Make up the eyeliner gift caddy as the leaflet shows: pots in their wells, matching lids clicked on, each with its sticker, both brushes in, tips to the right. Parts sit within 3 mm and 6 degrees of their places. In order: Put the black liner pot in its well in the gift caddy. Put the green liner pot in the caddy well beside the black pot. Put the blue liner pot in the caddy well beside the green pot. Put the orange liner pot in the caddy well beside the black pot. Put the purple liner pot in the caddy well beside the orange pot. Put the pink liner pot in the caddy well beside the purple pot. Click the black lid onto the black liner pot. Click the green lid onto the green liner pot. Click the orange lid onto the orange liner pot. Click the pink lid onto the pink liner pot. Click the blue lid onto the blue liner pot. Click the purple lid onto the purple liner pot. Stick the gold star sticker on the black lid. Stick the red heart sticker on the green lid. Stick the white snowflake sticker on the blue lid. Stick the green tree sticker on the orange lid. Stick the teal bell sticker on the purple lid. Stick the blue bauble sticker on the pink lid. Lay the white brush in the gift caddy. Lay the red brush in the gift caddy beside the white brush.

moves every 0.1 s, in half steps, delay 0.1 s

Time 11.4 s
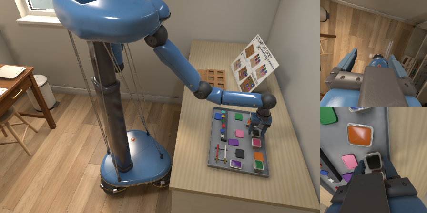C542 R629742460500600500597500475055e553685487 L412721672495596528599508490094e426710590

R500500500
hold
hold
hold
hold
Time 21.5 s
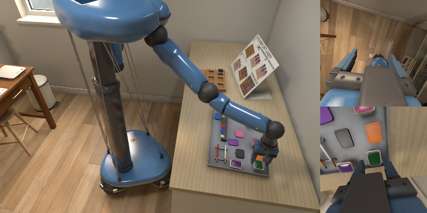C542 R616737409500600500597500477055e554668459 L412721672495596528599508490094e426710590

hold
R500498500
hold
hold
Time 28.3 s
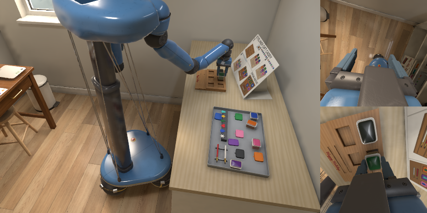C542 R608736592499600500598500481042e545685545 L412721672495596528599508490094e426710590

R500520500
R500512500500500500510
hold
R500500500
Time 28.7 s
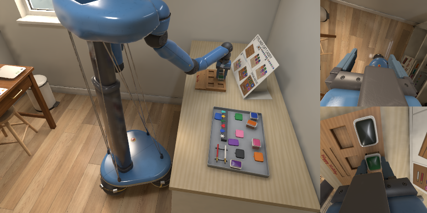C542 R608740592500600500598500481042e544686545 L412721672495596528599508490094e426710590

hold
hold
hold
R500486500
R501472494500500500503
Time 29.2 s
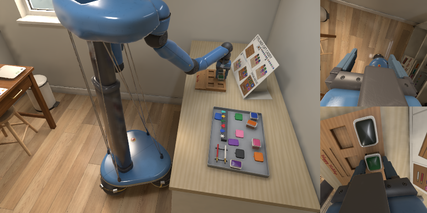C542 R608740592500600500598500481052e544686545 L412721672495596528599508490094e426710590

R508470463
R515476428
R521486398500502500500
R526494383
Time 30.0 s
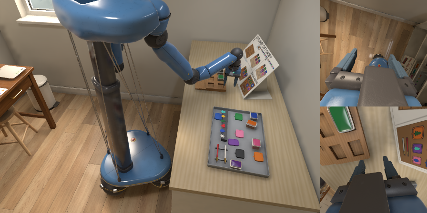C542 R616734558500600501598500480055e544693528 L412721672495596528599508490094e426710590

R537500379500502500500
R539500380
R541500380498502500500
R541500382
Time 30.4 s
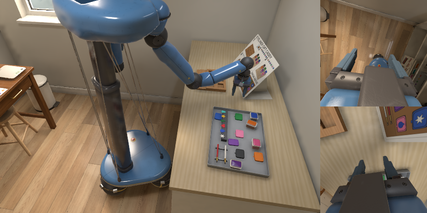C542 R624734531500600501598501479055e547693517 L412721672495596528599508490094e426710590

R540500386498502500500
R541500392
R535504409
R527506428
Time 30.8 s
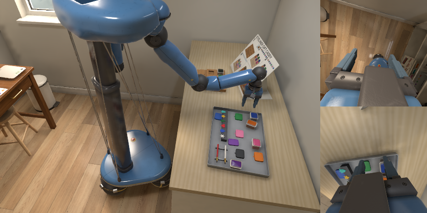C542 R632734505499600500598501478055e554688507 L412721672495596528599508490094e426710590

R518508455
R511510476
R504508491
R500502498500502500500
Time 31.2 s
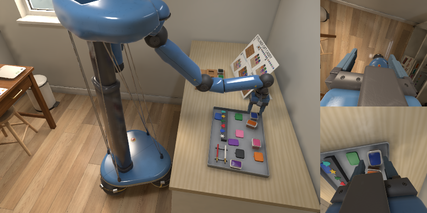C542 R637736494500600500597500478055e558684502 L412721672495596528599508490094e426710590

R500500502
hold
hold
hold
R502506500
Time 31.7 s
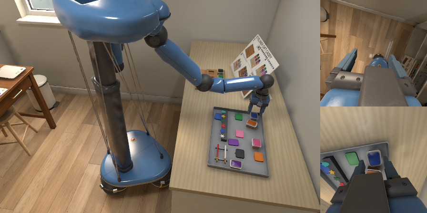C542 R637737494500600500597500477055e558684502 L412721672495596528599508490094e426710590

R504514501500502500500
R504520501
R500522500
R500518500
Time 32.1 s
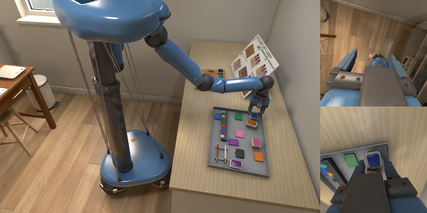C542 R637740494499600500597501476055e558684502 L412721672495596528599508490094e426710590

R500512500
hold
hold
R500500500500500498481
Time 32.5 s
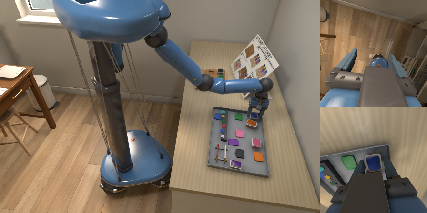C542 R637743494499600500597501476055e558684502 L412721672495596528599508490094e426710590

hold
hold
hold
hold
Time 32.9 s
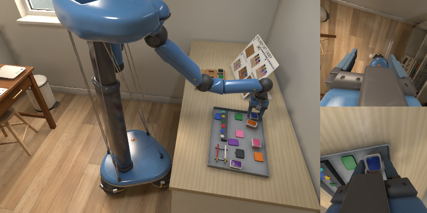C542 R638743494500600500597500476053e558684502 L412721672495596528599508490094e426710590

hold
hold
R498498500500500500493
hold
R500500498
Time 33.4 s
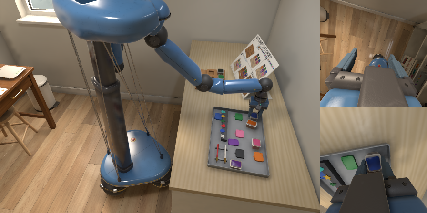C542 R637742494500600500597500476042e558684502 L412721672495596528599508490094e426710590

hold
hold
R500472500
R497444505
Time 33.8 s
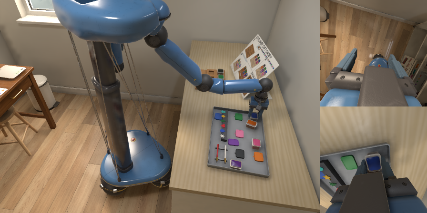C542 R637742494500600500597500476042e558684501 L412721672495596528599508490094e426710590

R485436534
R470446567500498502500
R458466593
R453486609500498502500
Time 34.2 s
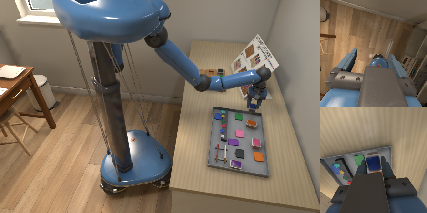C542 R633729504501600500597499477042e555687505 L412721672495596528599508490094e426710590

R452500615500496502500
R452502613
R450502612502498500500
R450500612502496500500
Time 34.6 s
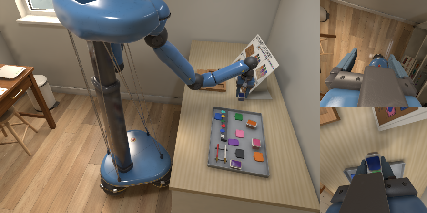C542 R623729528500600499598500479042e548692515 L412721672495596528599508490094e426710590

R450500612502496498500
R450500612
R453500609500498498500
R456500601500498500500
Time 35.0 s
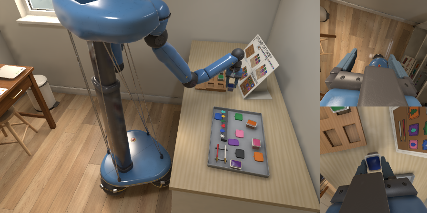C542 R612729553501600500598499481042e541695524 L412721672495596528599508490094e426710590

R462502584502498502500
R472504566501498504500
R481506543
R489506524500500500500
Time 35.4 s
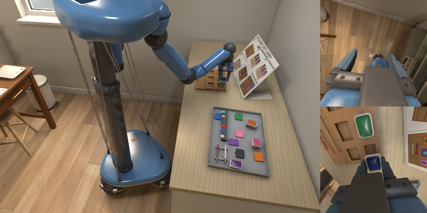C542 R605730570500600500598500482042e539695532 L412721672495596528599508490094e426710590

R496504509
R500502502
hold
hold
hold
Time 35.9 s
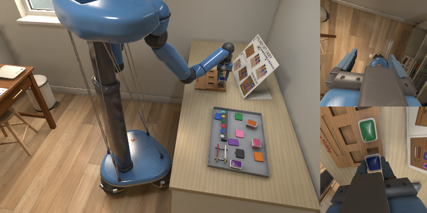C542 R604731572500600500598500482042e538694534 L412721672495596528599508490094e426710590

R500520502
R500540502
R500540500
R502530500
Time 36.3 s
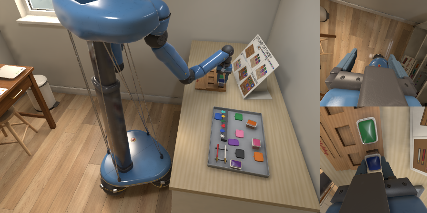C542 R604736573500600500598500482042e538695533 L412721672495596528599508490094e426710590

R500522500
R500514500500500500510
hold
R500500500
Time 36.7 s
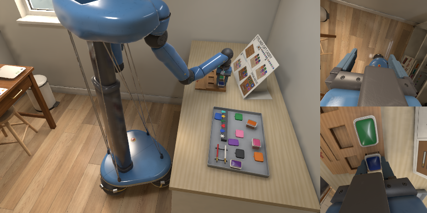C542 R605740573500600500598500482042e537695533 L412721672495596528599508490094e426710590

hold
hold
hold
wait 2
R500482500
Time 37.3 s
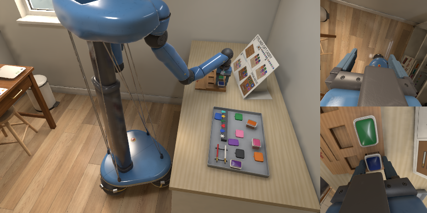C542 R605741573500600500598500482052e537695533 L412721672495596528599508490094e426710590

R501468494500500500512
R510466463500504500500
R519474428500508500500
R526486403500512500500
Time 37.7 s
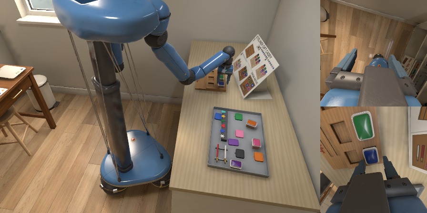C542 R606735567500600500598500480062e538695532 L412722672495596528599508490094e426710590

R532496388500514500500
R532498384500514500500
R530500384500514500500
R532500384500514500500
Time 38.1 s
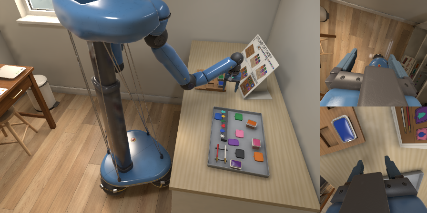C542 R612733543500600500595500470064e539697522 L412721672495596528599508490094e426710590

R532500384498514500500
R532498384498514500500
R532500384498514500500
R532500384500514500500
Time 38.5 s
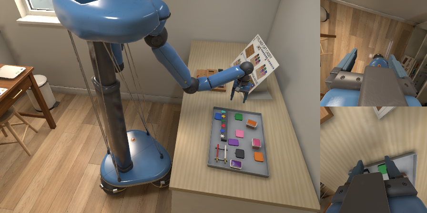C542 R619734517500600500592500460064e542697513 L412721672495596528599508490094e426710590

R532498384500514500500
R532500388498514500500
R528500396498512500500
R524502413498508500500
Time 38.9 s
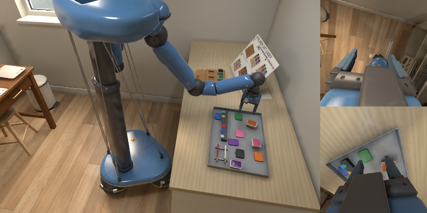C542 R626734492500600500587500451064e548693503 L412721672495596528599508490094e426710590

R518506434498506500500
R511510457
R507510477
R504508493
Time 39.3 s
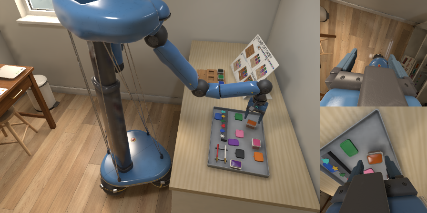C542 R629735479500600500585500447064e552689496 L412721672495596528599508490094e426710590

hold
R500500500
hold
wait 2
R498506500
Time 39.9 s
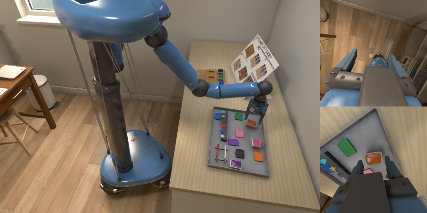C542 R629736479500600500585500448064e552688495 L412721672495596528599508490094e426710590

R498512500
R498520500
R500526500
R500522500
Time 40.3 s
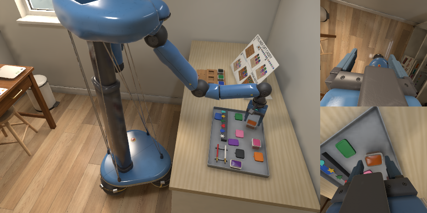C542 R629740479500600500585500448064e552689496 L412721672495596528599508490094e426710590

R500512500
hold
hold
R500498500500500498481
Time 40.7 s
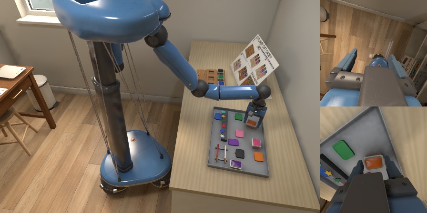C542 R629742479500600500585500448064e551689496 L412721672495596528599508490094e426710590

hold
hold
R500500500
hold
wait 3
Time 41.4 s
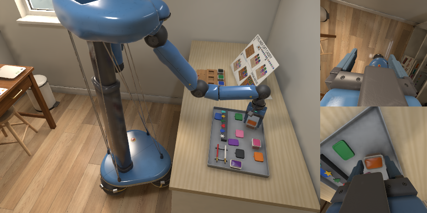C542 R629742479501600500585499448064e551689496 L412721672495596528599508490094e426710590

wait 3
R500500500500500500493
hold
hold
R500490500
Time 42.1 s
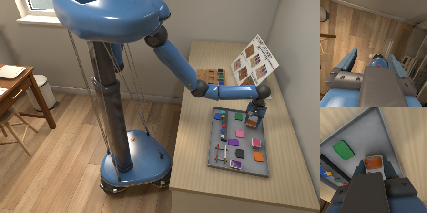C542 R629742479501600500585499448051e551689496 L412721672495596528599508490094e426710590

R500478502
R495454513500494500500
R492436531500486502500
R482444568500470502500
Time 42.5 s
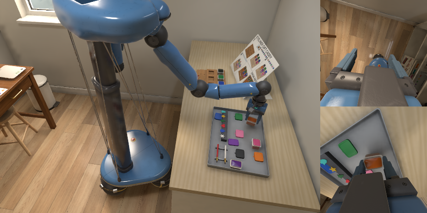C542 R629735481501600500587499450051e551690496 L412721672495596528599508490094e426710590

R472464603502454500500
R466486622500448500500
R466496626500446498500
R466500626501446496500
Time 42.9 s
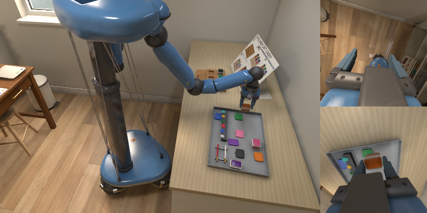C542 R623728503501600499598499482051e547693504 L412721672495596528599508490094e426710590

R466500624501446494500
R466502624501446494500
R468500624501446496500
R468500624500446500500
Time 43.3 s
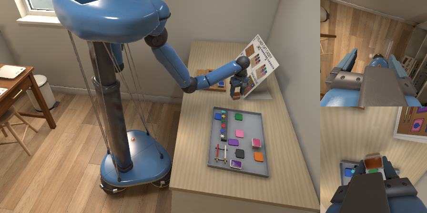C542 R616729531505600501597495523051e540697515 L412721672495596528599508490094e426710590

R468500624500446502500
R466500622499446504500
R466498622497446504500
R466498622497446505500
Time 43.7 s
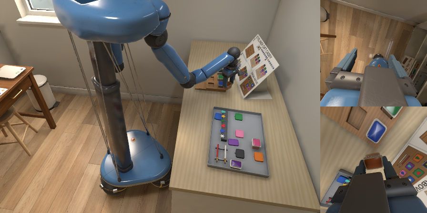C542 R609729558503600501580497560051e538697525 L412721672495596528599508490094e426710590

R468498624499446506500
R468500624500448502500
R468500622500448500500
R467498618502448500500
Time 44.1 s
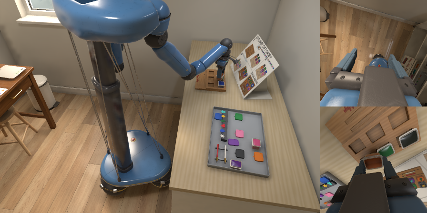C542 R602729585500600499549501587051e540692539 L412721672495596528599508490094e426710590

R470498612502452500500
R474500597502466500500
R480502577502480500500
R488506549
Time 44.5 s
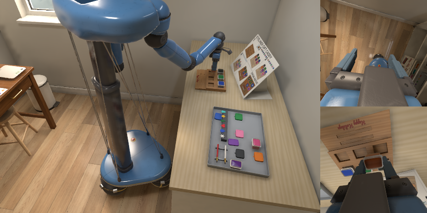C542 R596729608499600500520501598051e540684552 L412721672495596528599508490094e426710590

R492506527
R498504512500500498500
R500502502
hold
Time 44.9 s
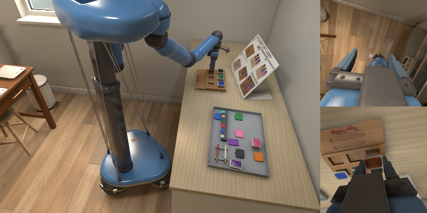C542 R595730614500600500518500598051e541681556 L412721672495596528599508490094e426710590

hold
hold
R500522500
R500542500
R500542500502500500500
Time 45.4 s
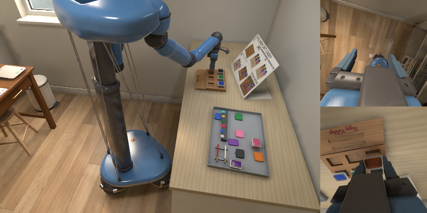C542 R595734614500600500518500598051e540681556 L412721672495596528599508490094e426710590

R500532500
R500520500
R500512500500500500510
hold
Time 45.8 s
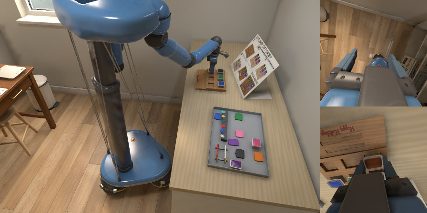C542 R595740614500600500518500598051e540681556 L412721672495596528599508490094e426710590

hold
hold
hold
hold
R500484500
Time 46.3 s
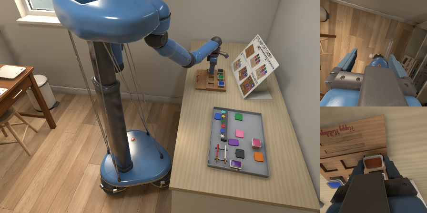C542 R595740614500600500518500598061e540681556 L412721672495596528599508490094e426710590

R499470494500502500503
R500468463500508500500
R499476428500516500500
R500488400500524500500
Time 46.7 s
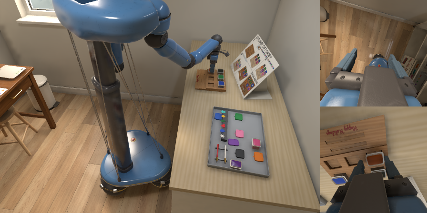C542 R595735611500600500520500598063e539684554 L412722672495596528599508490094e426710590

R500496384500528502500
R497500377500530502500
R497502377498532500500
R497502377501532496500
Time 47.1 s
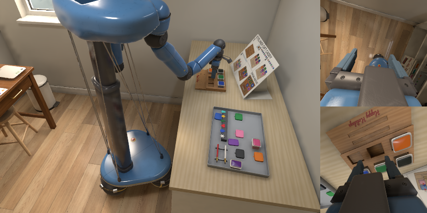C542 R595734587500600501539499592064e534695539 L412721672495596528599508490094e426710590

R499502379504530493500
R497502377504530493500
R497500377504530493500
R499500377504530493500
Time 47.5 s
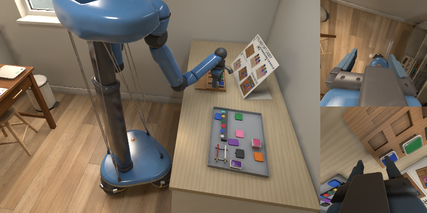C542 R594734561505600503559494580064e525703524 L412721672495596528599508490094e426710590

R499502377501530494500
R499502377499530496500
R499500377498530498500
R499500377498532500500
